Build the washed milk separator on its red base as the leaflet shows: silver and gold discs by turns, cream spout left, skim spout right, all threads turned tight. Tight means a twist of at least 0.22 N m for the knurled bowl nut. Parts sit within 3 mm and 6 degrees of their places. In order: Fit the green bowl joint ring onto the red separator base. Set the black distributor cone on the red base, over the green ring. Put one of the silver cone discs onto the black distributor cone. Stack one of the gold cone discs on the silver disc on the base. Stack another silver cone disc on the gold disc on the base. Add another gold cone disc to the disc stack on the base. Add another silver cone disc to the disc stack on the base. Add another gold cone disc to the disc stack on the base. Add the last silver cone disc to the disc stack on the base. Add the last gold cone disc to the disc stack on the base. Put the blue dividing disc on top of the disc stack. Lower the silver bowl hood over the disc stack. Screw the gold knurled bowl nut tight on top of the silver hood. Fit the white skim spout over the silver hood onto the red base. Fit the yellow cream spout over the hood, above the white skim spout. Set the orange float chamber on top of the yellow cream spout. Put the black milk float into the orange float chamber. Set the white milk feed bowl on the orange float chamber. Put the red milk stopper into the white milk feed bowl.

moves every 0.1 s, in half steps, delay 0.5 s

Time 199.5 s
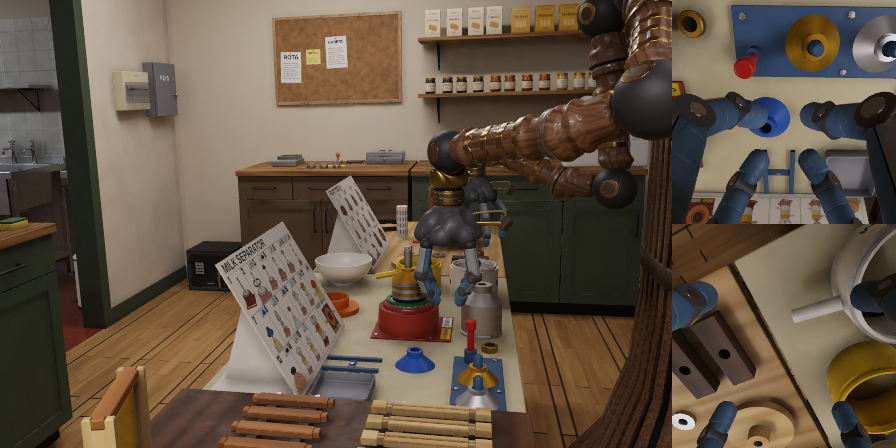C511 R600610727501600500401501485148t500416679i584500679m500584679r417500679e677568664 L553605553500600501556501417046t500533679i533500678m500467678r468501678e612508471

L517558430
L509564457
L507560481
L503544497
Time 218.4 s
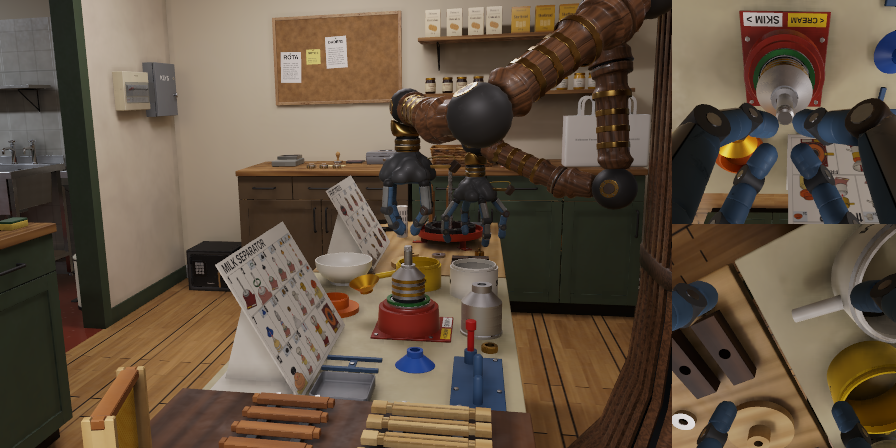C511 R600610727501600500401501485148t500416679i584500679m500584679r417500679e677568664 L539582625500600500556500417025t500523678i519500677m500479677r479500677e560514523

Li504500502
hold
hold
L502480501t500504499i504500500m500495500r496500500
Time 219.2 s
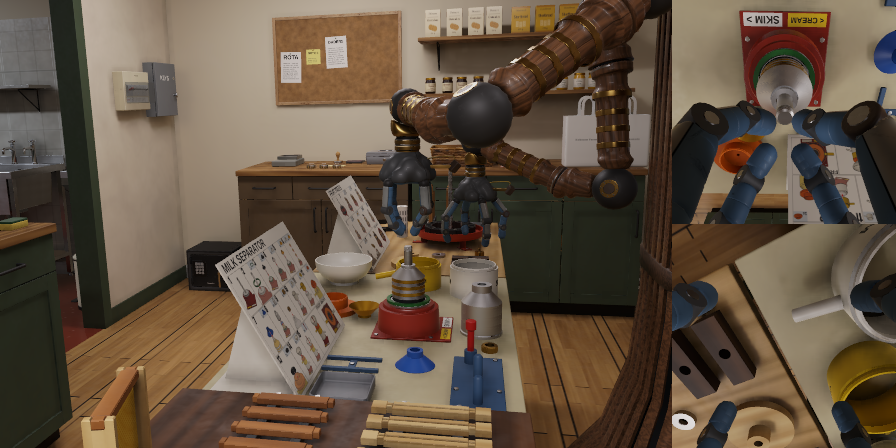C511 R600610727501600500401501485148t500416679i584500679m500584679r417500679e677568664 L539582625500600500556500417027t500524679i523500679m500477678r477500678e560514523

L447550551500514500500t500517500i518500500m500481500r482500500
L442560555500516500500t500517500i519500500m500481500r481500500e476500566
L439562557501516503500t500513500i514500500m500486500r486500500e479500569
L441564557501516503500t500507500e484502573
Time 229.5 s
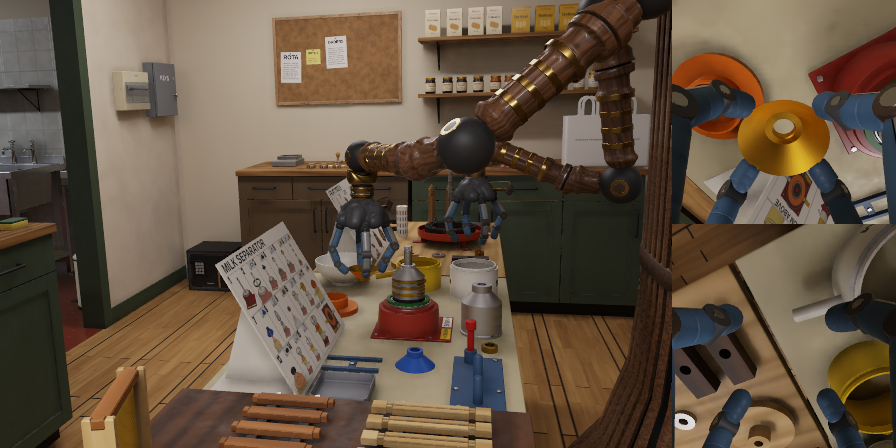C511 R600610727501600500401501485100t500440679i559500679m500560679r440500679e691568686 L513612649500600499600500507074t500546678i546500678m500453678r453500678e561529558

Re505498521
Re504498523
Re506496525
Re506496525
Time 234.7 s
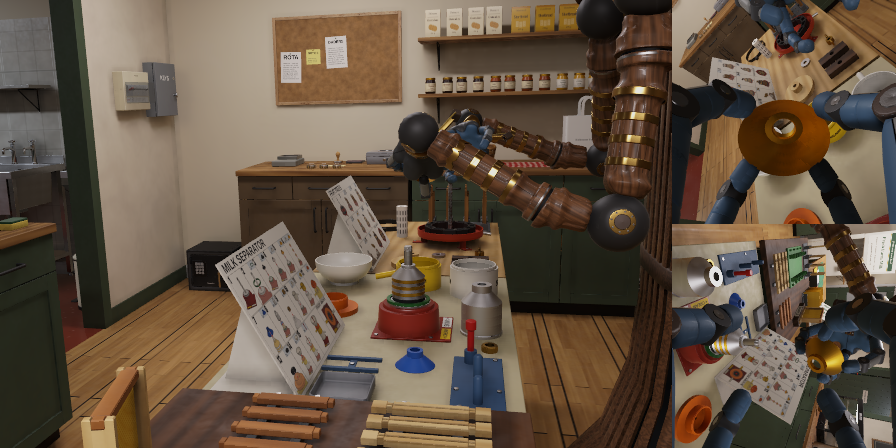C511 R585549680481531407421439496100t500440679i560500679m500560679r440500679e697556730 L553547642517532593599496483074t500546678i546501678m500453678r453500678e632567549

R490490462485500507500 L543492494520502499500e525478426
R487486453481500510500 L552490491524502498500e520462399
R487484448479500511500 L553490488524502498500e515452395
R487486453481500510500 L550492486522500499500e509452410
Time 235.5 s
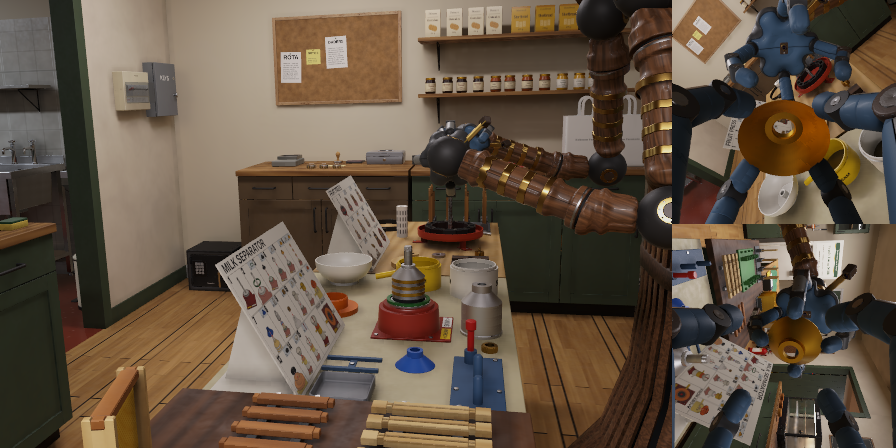C511 R580544663480507402429431510100t500440679i560500679m500560679r440500679e695561719 L570543640520508598598499480073t500546678i546500678m500453678r453500678e641557514

L504500501
hold
hold
R504498499 L503498497
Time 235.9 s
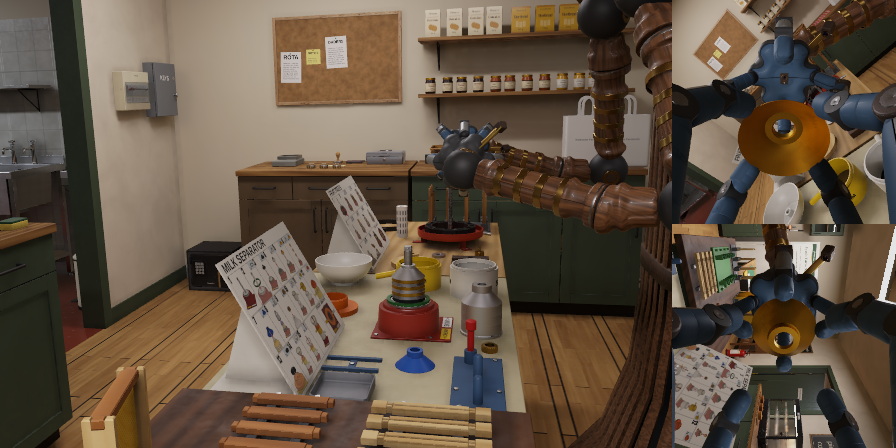C511 R578542659480500402431429514100t500440679i560500679m500560679r440500679e694562717 L574542638519500598598500481073t500546678i546500678m500453678r453500678e643552506

hold
hold
hold
R499498485
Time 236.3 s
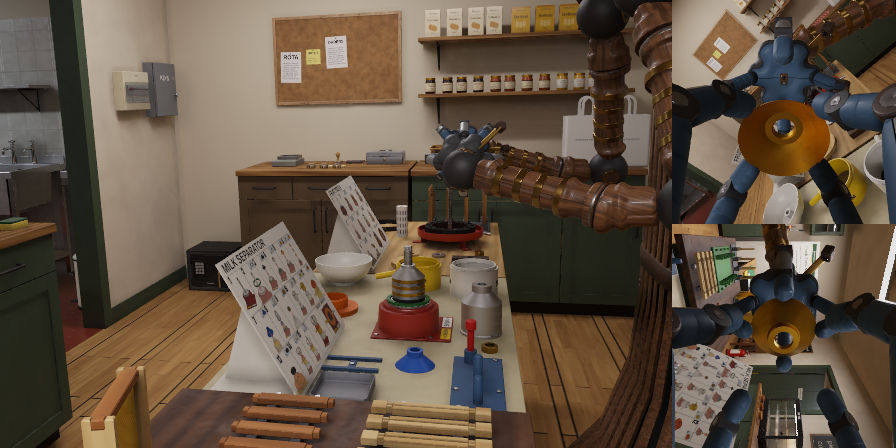C511 R579542659480500402431429514100t500440679i560500679m500560679r440500679e694562717 L575542639520500598598500480073t500546678i546500678m500453678r453500678e643552506

R493500466500498500500
R488500445
R486500433e482506491 L503500499
R490498441
R494498457
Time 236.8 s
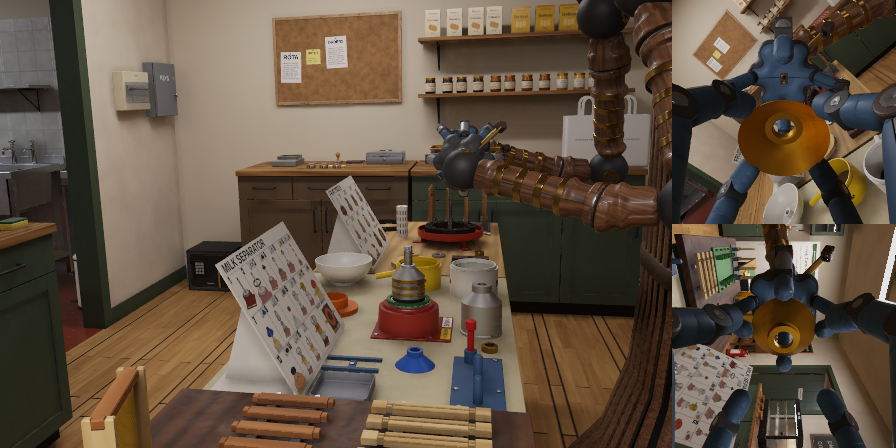C511 R579542659480500402431429514100t500440679i560500679m500560679r440500679e695562717 L575542638520500598598500480073t500546678i546500678m500453678r453500678e643552505

R498498471
R499500480
R500500489
hold
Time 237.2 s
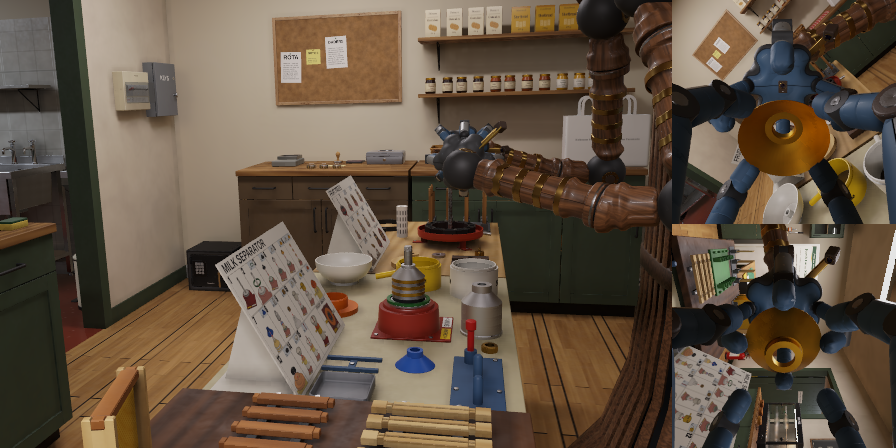C511 R576542646481500402431429513100t500440679i560500679m500560679r440500679e691563715 L575542638520500598598500480073t500546678i546500678m500453678r453500678e643552505

hold
hold
hold
Li493499498
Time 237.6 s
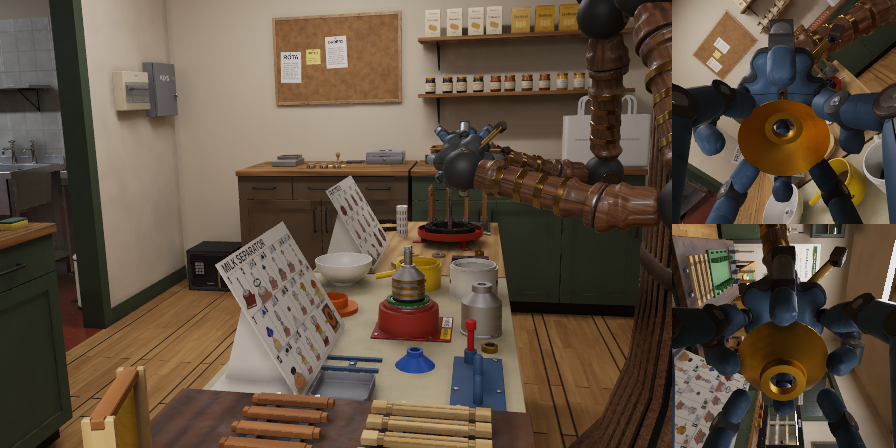C511 R575542640481500402431429513100t500440679i560500679m500560679r440500679e690564713 L575542638520500598598500480073t500546678i546500678m500453678r453500678e643552505

R501498503
hold
R502500501
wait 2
Rt500503500i498500500m500497500r502500500
Rt500508500i492500500m500491500r508500500
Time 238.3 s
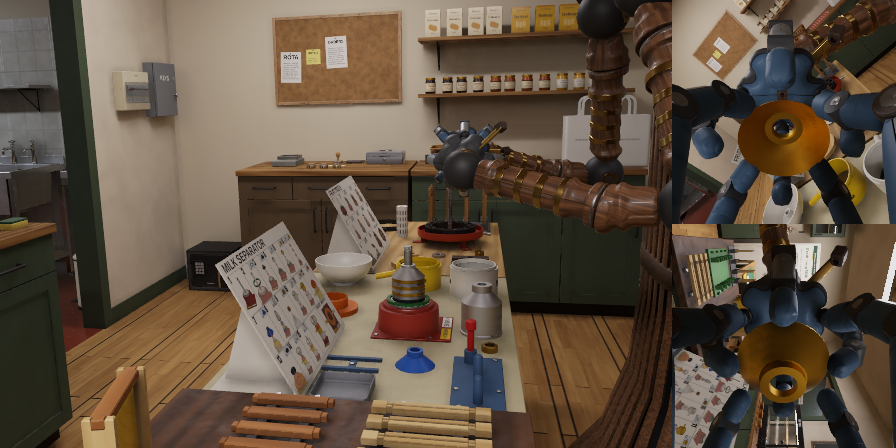C511 R574542640481500402431429513100t500440679i560500679m500560679r440500679e690564713 L575542638520500598598500480073t500546678i546500678m500453678r453500678e643552505

Rt500512500i488500500m500488500r512500500
Rt500512500i488500500m500488500r512500500
Rt500505500i490500500m500495500r511500500
Rt500499500i501500500m500495500r505500500 Li493501498m500507498
Rt500502499i498500499m500498499r501500500
Rt500507498i493500498m500494498r504500498
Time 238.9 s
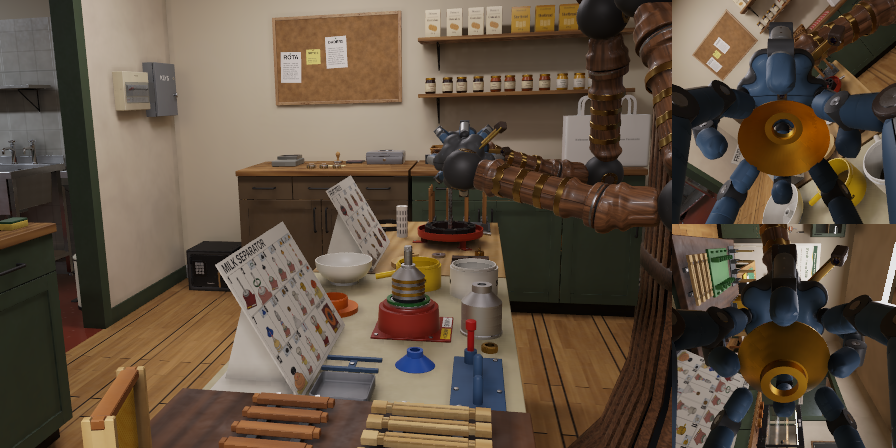C511 R574542640481500402431429513085t500448679i553500679m500552679r447500679e690564713 L575542638520500598598500480073t500546678i546500678m500453678r453500678e643552505

Rt500510497i488500497m500491497r507500497
Ri489500497r507500497
Rt500507498
R503498503r506499498
Ri493500498
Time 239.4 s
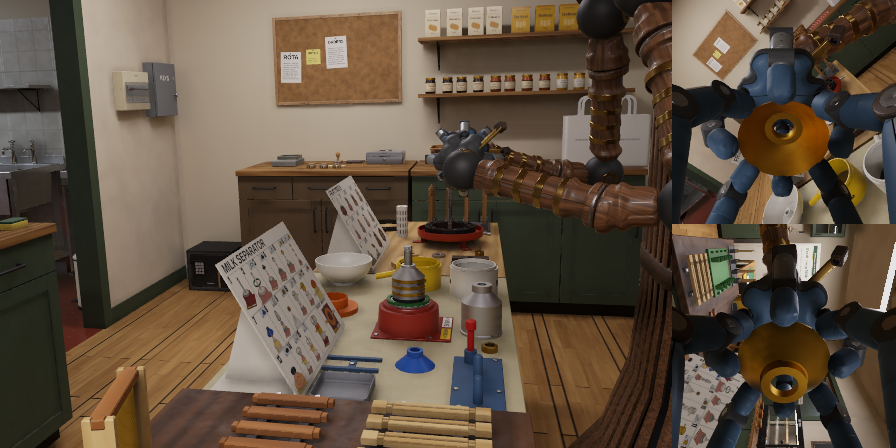C511 R574542640481500402431429513074t500452679i549500679m500546679r454500679e690564713 L575542638520500598598500480074t500546678i546500678m500453678r453500678e643552505

hold
hold
hold
hold
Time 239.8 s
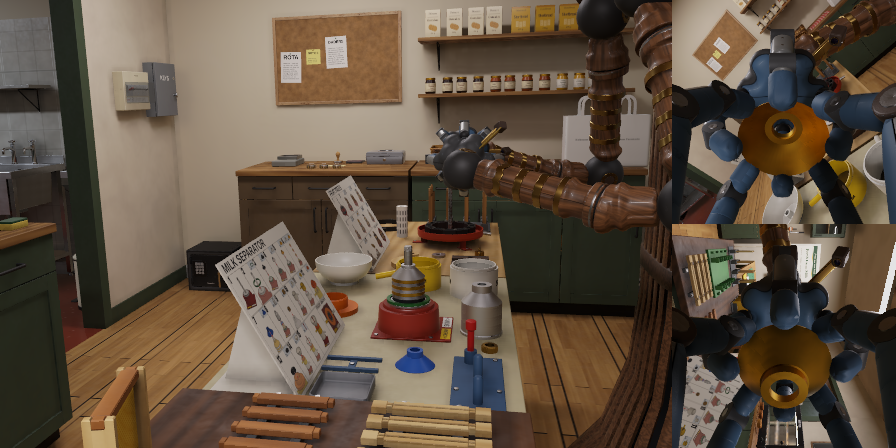C511 R574542640481500402431429513068t500455678i545500678m500543678r457500677e690564713 L575542639520500598598500480074t500546678i546500678m500453678r453500678e643552506

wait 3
Rt500503499i497500499m500498499r502499499
Rt500501500i499500500m500499500r501500500
Rt500499500i501500500m500501500r499500500 Lm501508498r507500498
Rt500498500i501500500m500502500r498500500
Rt500498500i502500500m500502500r498500500
Rt500498500i502500500m500502500r498500500
Rt500496500i504500500m500506500r495500500
Rt500495500i504501500m500507500r493500501
Rt500497500r496500501
Rm500502500
Rt500501500
hold
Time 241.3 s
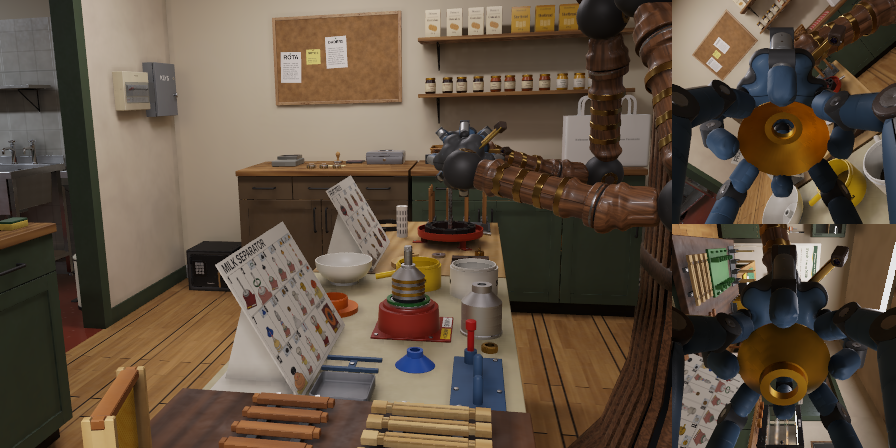C511 R574542640481500402431429513077t500451679i549499679m501547679r453500678e690564713 L575542638520500598598500480074t500546678i546500678m500453678r453500678e643552505

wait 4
R503498503t500505500i495500500m499496500r505500500
hold
R503500503t500505500i495500500m500496500r505500500
Rt500500499i499500500m500496500r504500500
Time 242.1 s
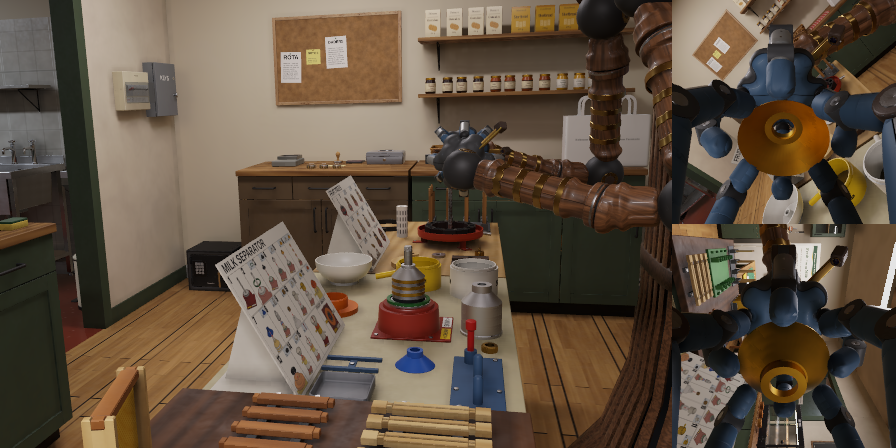C511 R574542640481500402431429513085t500448679i553500679m501553679r448500679e690564713 L575542638520500598598500480074t500546678i546500678m500453678r453500678e643552505

Rt500502499i498500499m500499500r501500499
R502498501t500505499i493500498m500496499r505500499
Rt500508498i489500497m500493498r508500497
Rr509500498
Rm500493498
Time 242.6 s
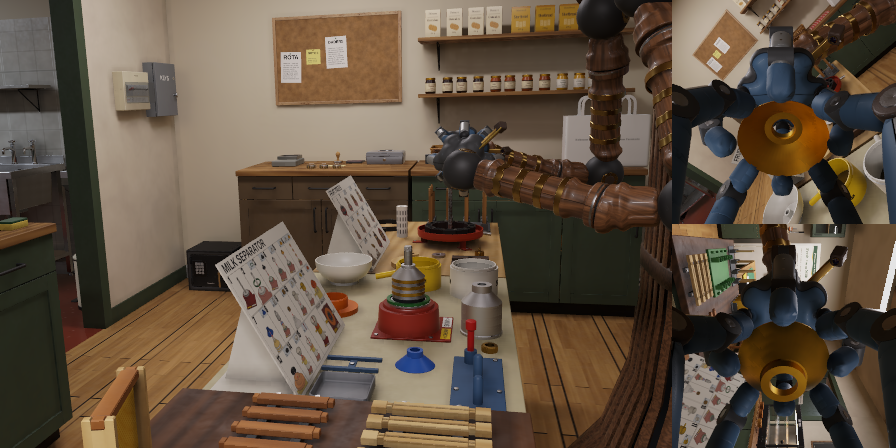C511 R575542641481500402431429513077t500452679i549500679m500548679r453500679e690564714 L575542638520500598598500480074t500546678i546500678m500453678r453500678e643552505

Ri490499497
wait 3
Lt500497499i497500499m500504499r504500499e495498496
Lt500501500i499500500m500501500r501500500e490492488
Li501500500m500499500r499500500
Lt500502500i501500500m500499500r498500500
Lt500502500i502500500m500498500r497500500
Lt500503500i503500500m500497500r497500500
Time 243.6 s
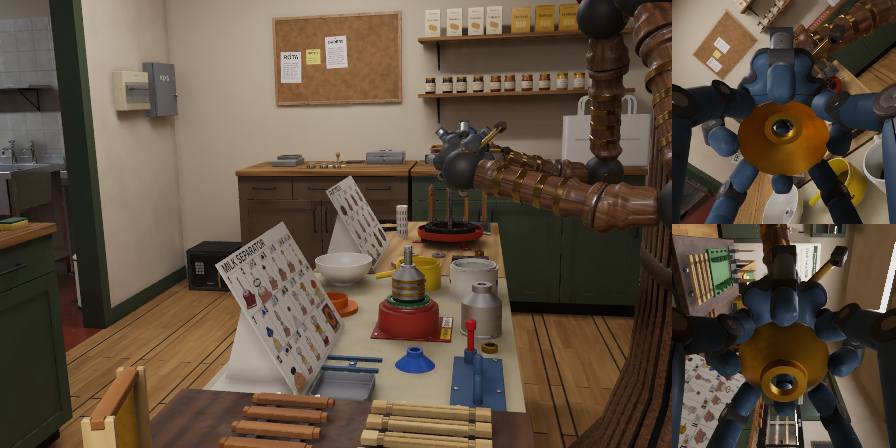C511 R575542641481500402431429513074t500453679i548500679m500546678r454500679e690564713 L575542638520500598598500480074t500546678i546500678m500453678r453500678e643552505

Lt500509500i508500500m500491500r492500500
Li508500500m500493500
Lr494500500
hold
Le492496493
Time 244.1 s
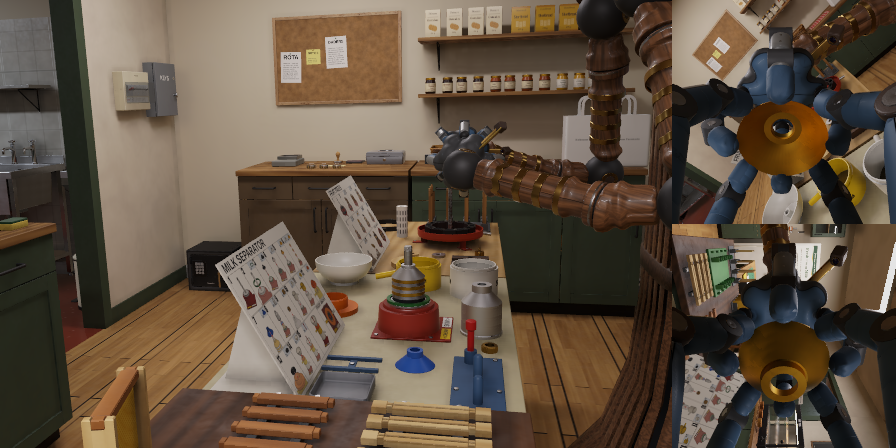C511 R574542641481500402431429513074t500453679i548500679m500546678r454500679e690564713 L575542638520500598598500480079t500548678i549500679m501450679r451500678e642551504

Le486490486
Le485488484
Lt500501500e485486484
Rm501494498r508499497 L500498489e485480476
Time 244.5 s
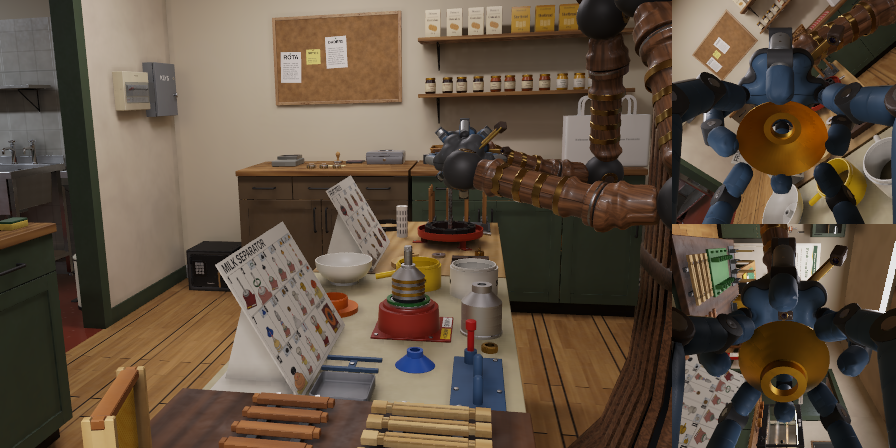C511 R574542641481500402431429513074t500453679i548501679m500546678r454500679e690564713 L575542638520500598598500480095t500557678i557500679m501443679r443500678e642551504

L497500467e488468462
L490500439e490450441
L486498416e486428422
L486498416e482426425
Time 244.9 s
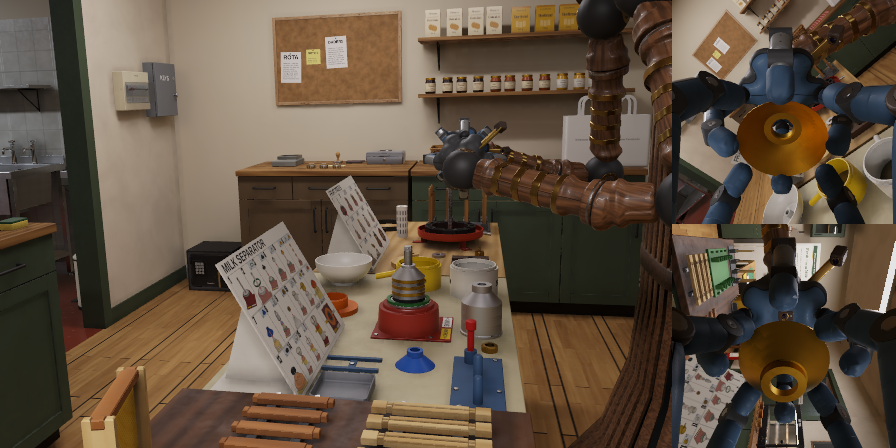C511 R574542641481500402431429513074t500453679i548501679m500546678r454500679e690564713 L575542638520500598598500480095t500557678i557500679m501443679r443500678e639548500

L488500434e490448452
L493500461e501478481
L498498487e501494496
hold
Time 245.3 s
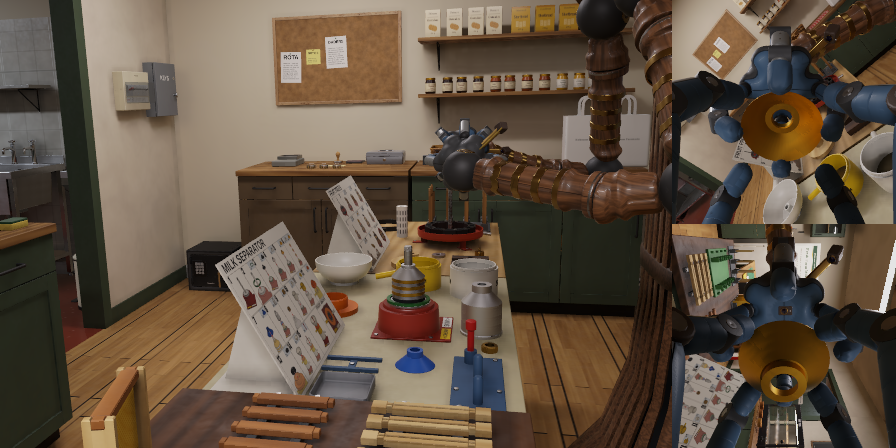C511 R574542641481500402431429513074t500453679i548501679m500546678r454500678e690564714 L573542629519501598598500481096t500558678i558500679m501443679r443500678e636537487

hold
hold
hold
hold
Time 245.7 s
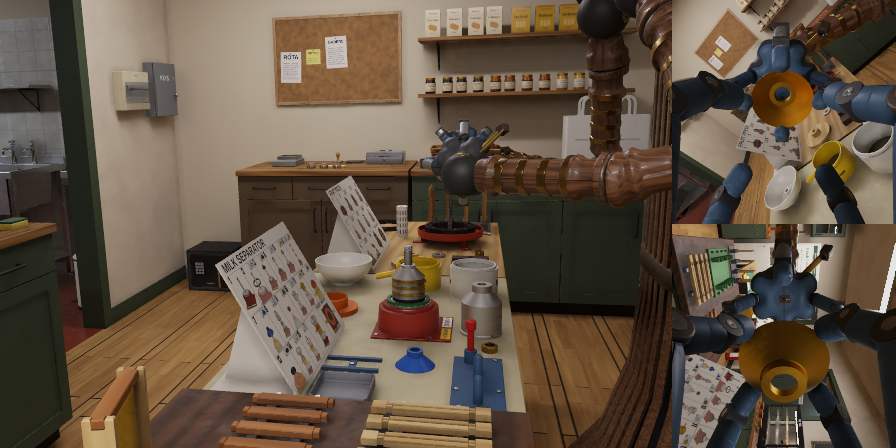C511 R574542641481500402431429513074t500453679i548501679m500546678r454500678e690564713 L570542616519500598598500481096t500558678i558500679m501443679r443500678e636530480

L503498503
hold
hold
hold
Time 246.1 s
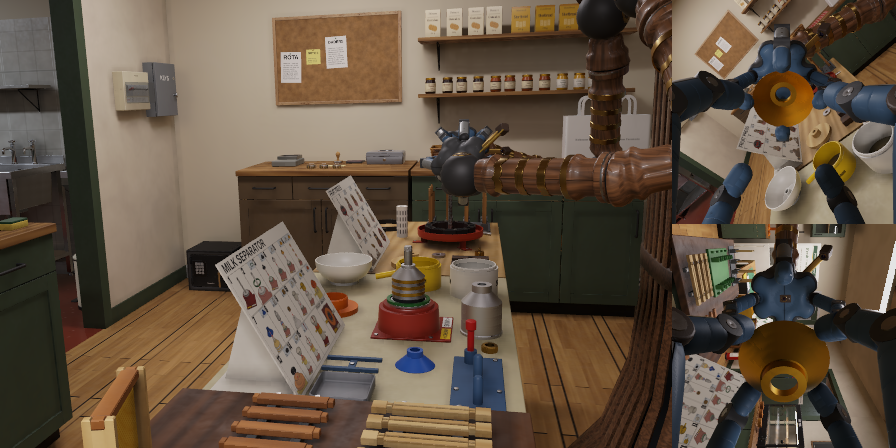C511 R574542641481500402431429513074t500453679i548501679m500546678r454500678e690564713 L570542616520500598598500480096t500558678i558500679m501443679r443500678e636530481

L494510487492504505500t500496500i495500500m499505500r505500500
L485524471483508511500t500490500i489500500m499511500r510500500
L477534458477510515500t500489500i488500500m500512500r511500500
R500500500503500499500 L473538452474512518500t500489500i488500500m500512500r511500500
R493506495514500497500m502494499r508498498 L472538449472514519500t500489500i488500500m500512500r511500500e443442471
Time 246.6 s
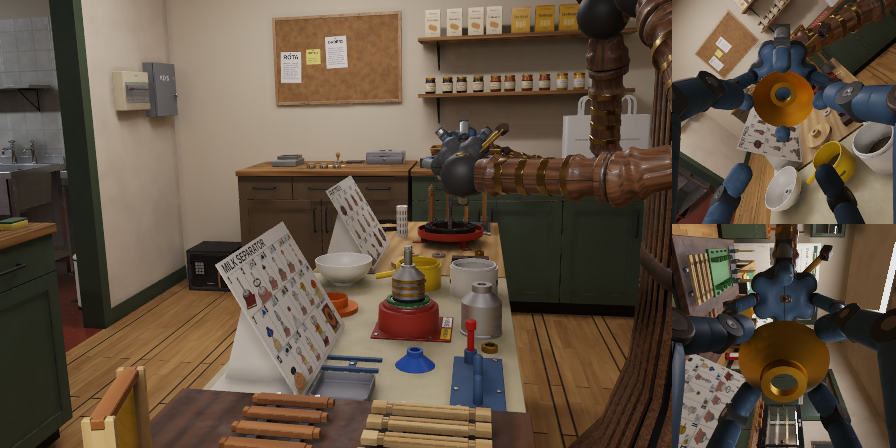C511 R574542641481500402431429513074t500453679i548501679m500546678r454500678e690564713 L570542616520500598598500480096t500558678i558500679m501443679r443500678e636530481

R484512492525500496500 L473538452470514519500t500489501i488500500m500512500r511500501e442438472
R480514491530500494500 L473538452470512519500t500490501i495500500m500505500r510500501e448440479
R477514492532500493500 L473540452472512519500t500496500i495500500m500505500r505500500e453444483
R478514490532500495500 L475540451472514519500t500498499i496500499m500504499r503500499
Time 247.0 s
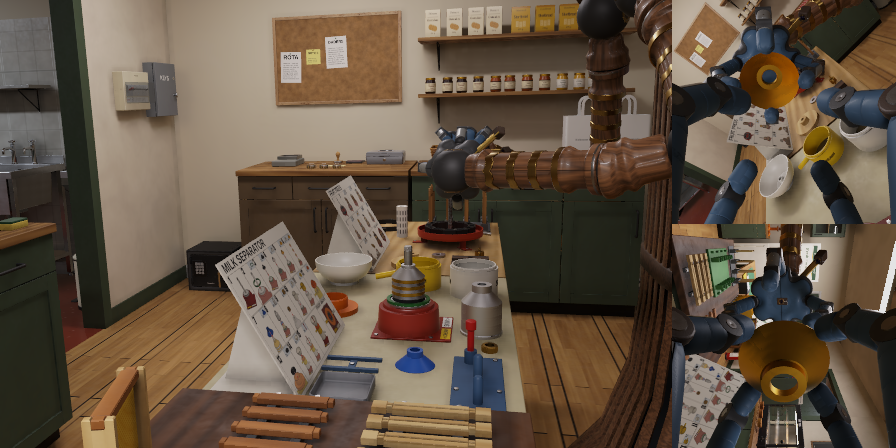C511 R574542641481500402431429513074t500453679i548501679m500546678r454500678e690564713 L566549609525515596596506474075t500547678i547500679m500453679r452500678e628522476

R479516488532500495500 L475538451470514519500t500496498i491500497m500509497r507500497
R476516489534500493500 L475538452469512521500t500499499i499500499m500502499r502500499
R476514489534500493500 L475540452469512521500t500497499i496500498m500504498r505500498
R477514487534502493500 L475540452470512519500t500496499i495500498m500505498r507500498e457448495
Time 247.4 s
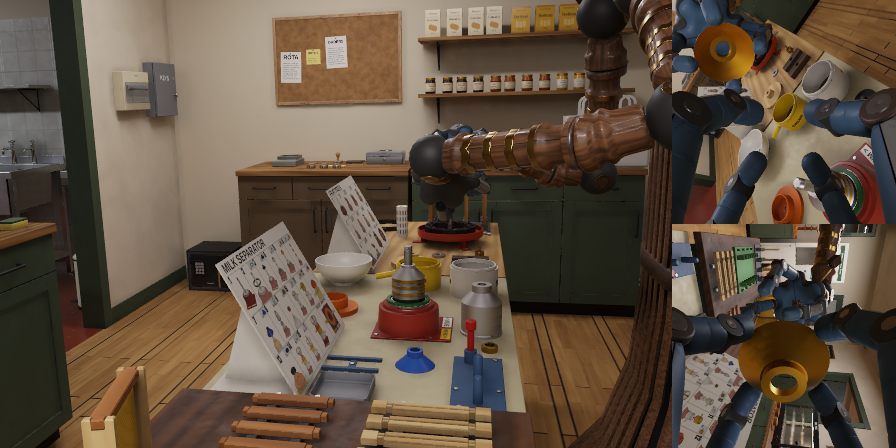C511 R570546639482519404428431500074t500453679i548501679m501546678r454500678e681566709 L560558597530539587592513463051t500534679i536500679m500464679r464500680e617509471

R479516488532502493500i491498497m499494498 L476536455472512518500e458450498
R486512491525500494500 L481528465477510515500t500497499e468464501
R491506495520500497500e460488424 L489520477483508511500t500505502i506500503m500493503r493500503e478474501
R493504495516500497500e467490450 L494514483486506510500t500505502
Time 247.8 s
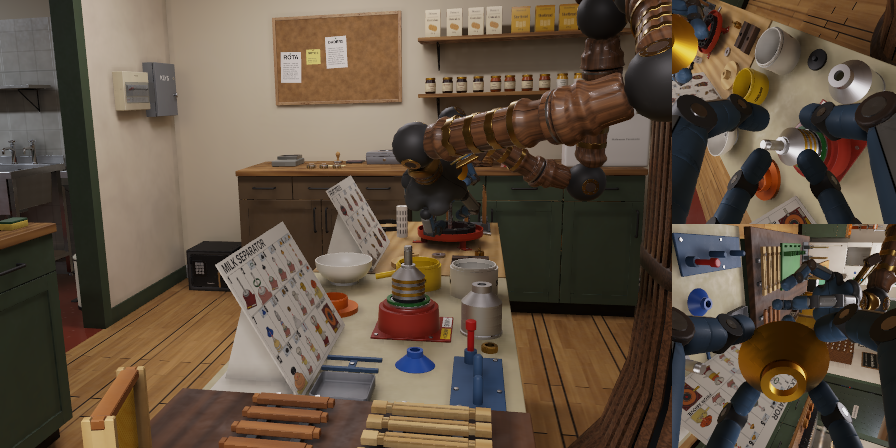C511 R564550636483542411425436484074t500453679i547501679m501546678r454500679e667569693 L554568586531561573585516450043t500532678i531500677m500470677r469500678e608499469

R493504495514500497500e471494481 L492514482486504510500m500494503
R492506497513500498500e474496501 L492514482488504509500
R492504497513500498500e480498508 L493512485491504507500
R495504496511500500500e481498510 L494510487492504505500
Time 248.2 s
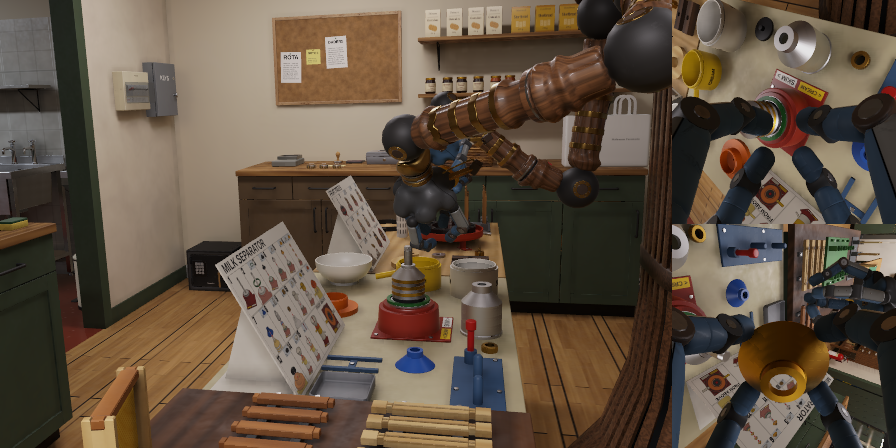C511 R560554634485560422422444472074t500453679i547501678m501546678r454499679e657568674 L548577576528576558579516441034t500528677i526500675m500475676r475500676e602491468

R497504497509500499500i492497498r509500497e485498512 L496510488492504505500
R497504497507500498500e484498513 L496510488492504505500
R496502499509500499500e484496513 L496510488492504505500
R496502499509500499500e482496515 L496510488492504505500
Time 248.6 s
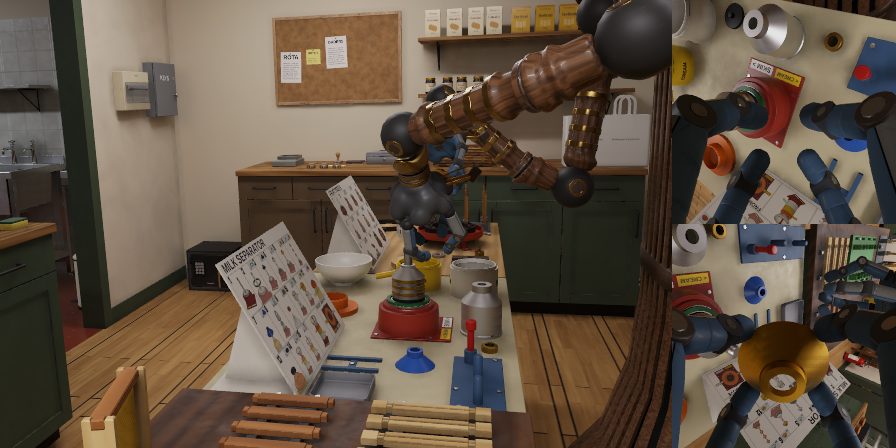C511 R558556633486568428421449466074t500453679i547501678m500546678r454499679e652567673 L546580571526582550576515436046t500532679i532500678m500467679r468500679e599487468

R497504497509500499500e482496515 L495508490492502505500
R495504496509500499500i492501498m499494498e481498517 L494510487489502507500
R493502495509500499500e479496518 L495512485489504507500
R494504498509500499500e478494520 L495512485491504507500
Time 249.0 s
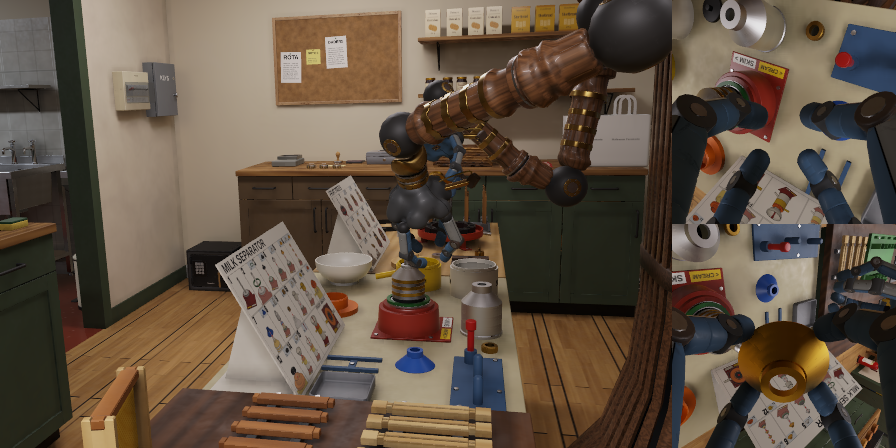C511 R556557632487573433420452463074t500453679i547498678m500546678r454500678e649567676 L544583568524586545573514433046t500533679i532500678m500467679r468500679e597485469

R495504496510500497500e478494520 L494512487491504507500
R495502496510500497500e475494521 L494510487492504505500
R494504498509500499500e477494523 L494510487492504505500
R493508495513500498500t500505499i492501498m499493498e468490529 L492516480486506508500
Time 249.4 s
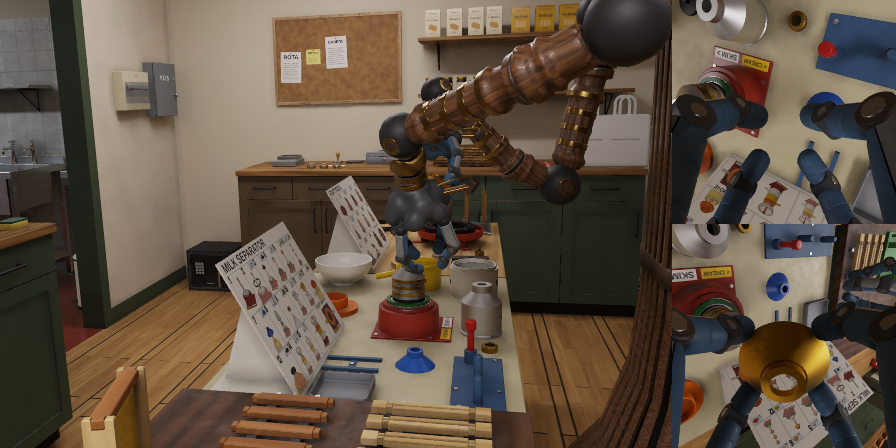C511 R554558632488578439420456459074t500453678i547499678m500546678r454500678e645566680 L542586565521590538571513431046t500533679i532500679m500467679r468500679e595483469

R489510494518500496500e455484537 L486522474483508513500
R486510493521500495500e446478542 L483526470480508514500
R483512489523500496500e433470550 L483532464477510515500
R479514488527500495500e420460556 L480538456474512518500
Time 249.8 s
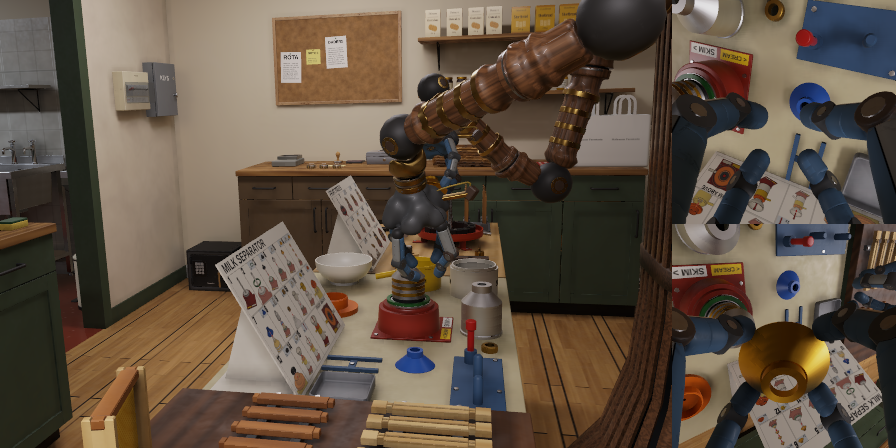C511 R553560631489583445419461456073t500454678i547499678m500546678r454500678e641565685 L540589561518593532568511428046t500533679i532500679m500467679r468500679e593481470

R479518488532500495500e411450553 L479534458475510516500
R481520489532498493500e407442545 L484526467478508513500
R483522489531498492500e409438535 L492516480486506510500
R483522489530500494500e413434524
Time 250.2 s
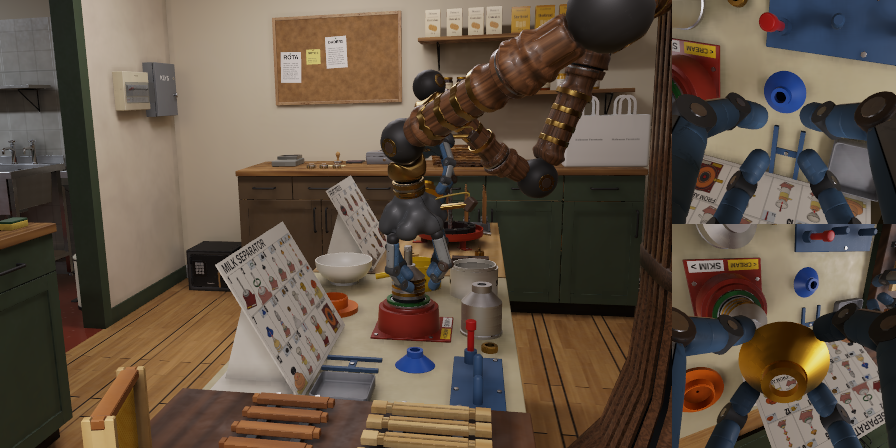C511 R550563629492590458418470451073t500454679i547500678m499546678r454499678e630561694 L537595554511598518563507422046t500533679i532500679m500467679r468500679e589478472

R484526490527500497500e425440513 L502498501
R486530491520500497500e438450505 L504498501
R488546493511500498500e455458513
R489566496i492501498m500493498r509501497e468462529
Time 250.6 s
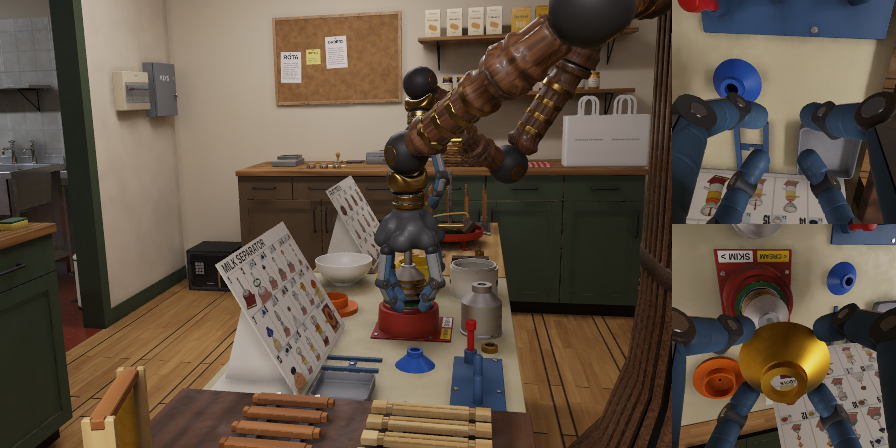C511 R544568627497598481417487445073t500453679i547500678m499546678r454499678e611549703 L532603546502600502556500417046t500533679i532500679m500467679r468500679e585477474

R494568500500500500500e478468530
R499552502e492486516
R502528501e502500505
R502510501e502502501
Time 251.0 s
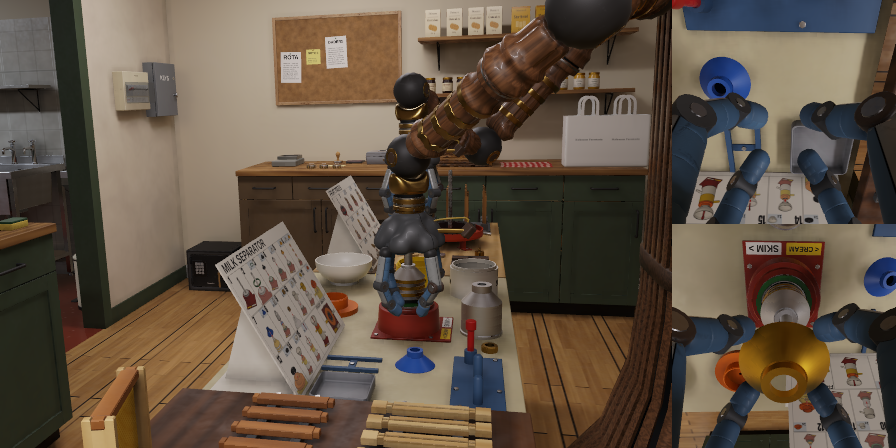C511 R541575625500600500417500445073t500453679i547500678m499546678r454499678e597538706 L532603545501600501556500417046t500533679i532500679m500467679r468500679e585477474

hold
R504498501
R504498501
R504506501498500499500
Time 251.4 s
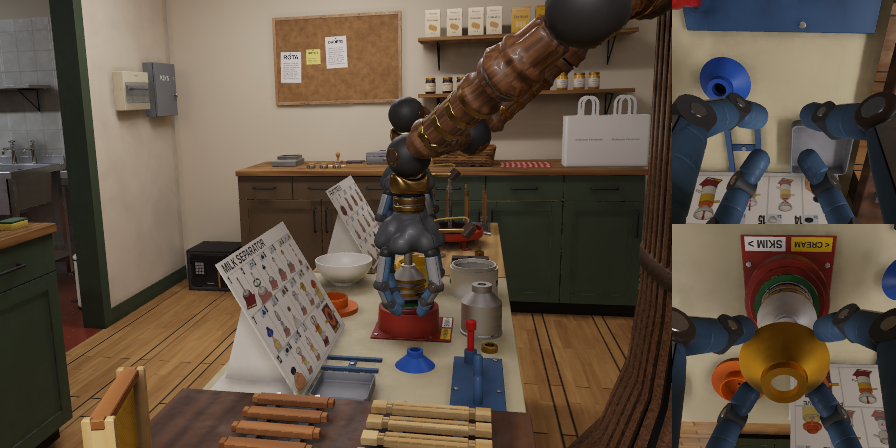C511 R539587625501600502417501445074t500454679i547500678m500547678r454500678e595534710 L532603545501600500556500417046t500533679i532500679m500467679r468500679e585477474

R504518499496500499500
R504528499
R504534499
R504538501
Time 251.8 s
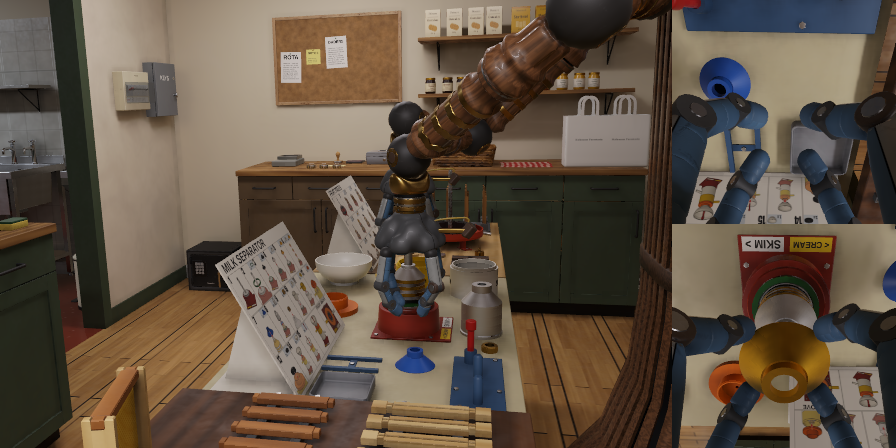C511 R539589625500600501417501445074t500454679i547500678m500547678r454500678e596534711 L532603545501600501556500417046t500533679i532500679m500467679r468500679e585477474

R504536501
R503538503
R503542503i492501498r509502497
R504536501t500505499i493499498m500494499r507500499e502504494
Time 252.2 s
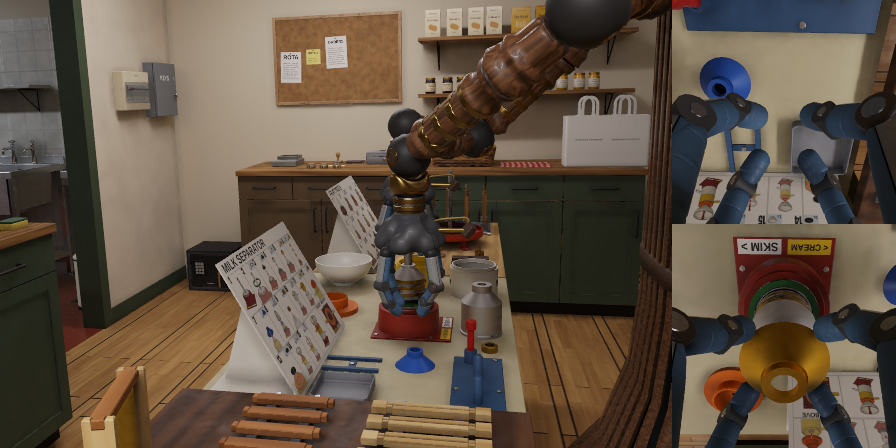C511 R539595625501600499417501445074t500454679i547500678m500547678r454500678e598537710 L532603545501600501556500417046t500533679i532500679m500467679r468500679e585477474

R502526501t500497501i504499502m501504502r494499503
R502512501r493499503
R504504501i505500502m500505502r493499502
hold
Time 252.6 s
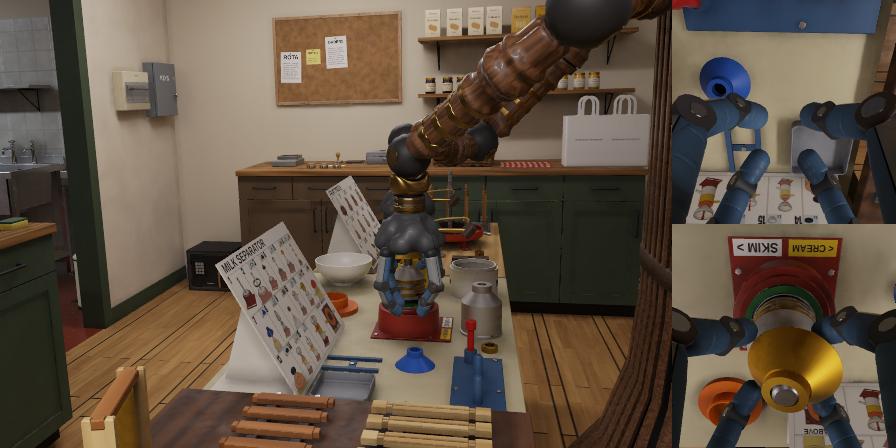C511 R539603625501600499417501445065t500457678i542501677m499542677r460500676e600539710 L532603545501600501556500417046t500533679i532500679m500467679r468500679e585477474

Rr498500501
Rr500500501
Rr501500500
Rt500497500i503500500m500502500r498500499
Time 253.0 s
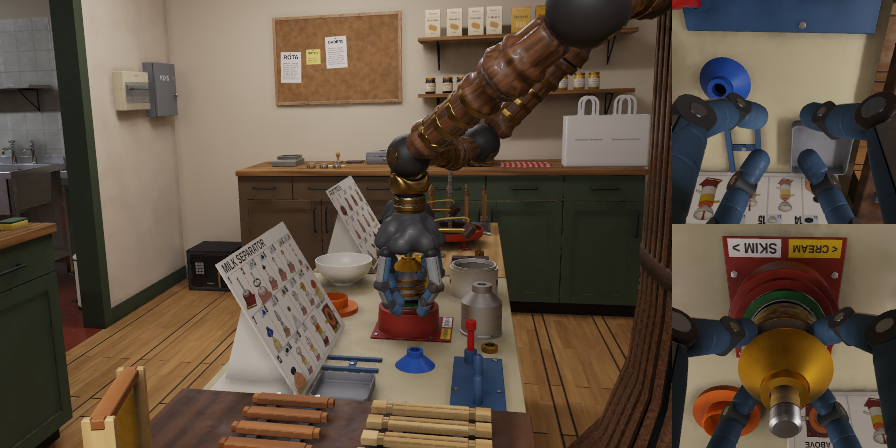C511 R539608624501600499417501445070t500455678i544500679m500544678r456500679e601540709 L532603545501600501556500417046t500533679i532500679m500467679r468500679e585477474

Rt500492500i509500500m500508500r493500499
Rt500491500i509500500m500509500r491500500
Ri507500500
hold
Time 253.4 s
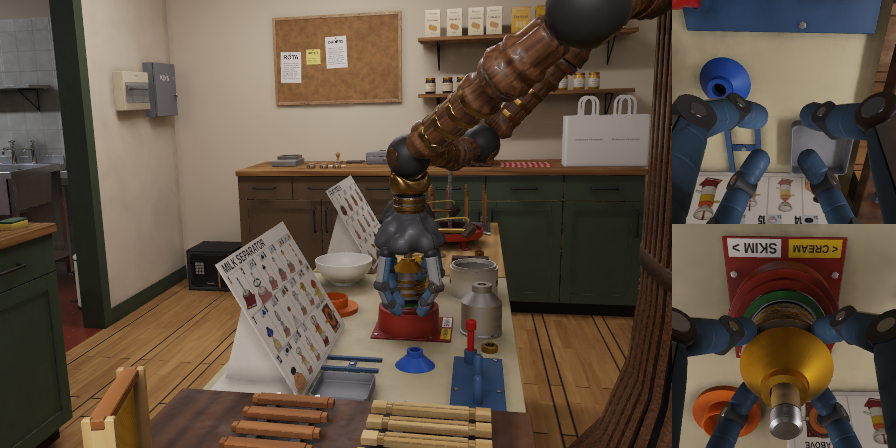C511 R539608625501600499417500445071t500455678i545500679m500545679r454500680e601540709 L532603545501600501556500417046t500533679i532500679m500467679r468500679e585477474

hold
hold
hold
hold
